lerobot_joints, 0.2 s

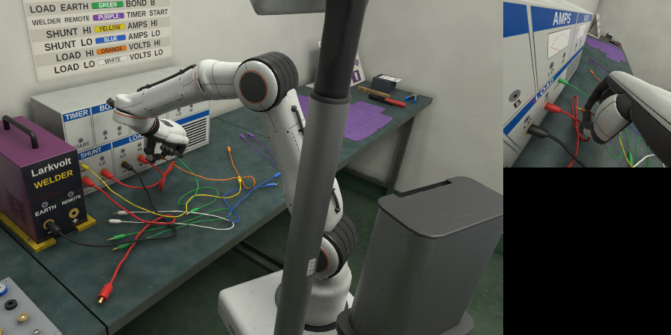R joints -30 23 96 -71 76 107, 678 166 94, 28 2 -96, 35 -93 9, 0, tips 24 52 154, 26 77 157, 9 64 87, -15 62 79, -32 60 71. Torso joints 410. Base. Camera -440 486 717, 75 -44 -49, -47 -88 8
{"j1.pos": -30.0, "j2.pos": 23.0, "j3.pos": 95.6, "j4.pos": -71.4, "j5.pos": 76.0, "j6.pos": 107.0, "grip.pos": 0, "thumb_x.pos": 24.2, "thumb_y.pos": 52.2, "thumb_z.pos": 154.4, "index_x.pos": 26.2, "index_y.pos": 76.9, "index_z.pos": 156.8, "middle_x.pos": 9.3, "middle_y.pos": 64.1, "middle_z.pos": 87.4, "ring_x.pos": -14.6, "ring_y.pos": 62.0, "ring_z.pos": 78.9, "little_x.pos": -31.6, "little_y.pos": 60.2, "little_z.pos": 71.5, "t1.pos": 409.7, "forward.pos": 0.0, "left.pos": 0.0, "turn_left.pos": 0.0}

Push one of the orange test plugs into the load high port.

{"j1.pos": -29.7, "j2.pos": 26.2, "j3.pos": 90.7, "j4.pos": -71.3, "j5.pos": 77.1, "j6.pos": 104.9, "grip.pos": 0, "thumb_x.pos": 26.0, "thumb_y.pos": 63.9, "thumb_z.pos": 148.5, "index_x.pos": 28.5, "index_y.pos": 65.1, "index_z.pos": 149.9, "middle_x.pos": 9.2, "middle_y.pos": 64.1, "middle_z.pos": 87.6, "ring_x.pos": -14.8, "ring_y.pos": 62.2, "ring_z.pos": 78.8, "little_x.pos": -31.6, "little_y.pos": 60.6, "little_z.pos": 71.3, "t1.pos": 409.7, "forward.pos": 0.2, "left.pos": 0.0, "turn_left.pos": 0.0}
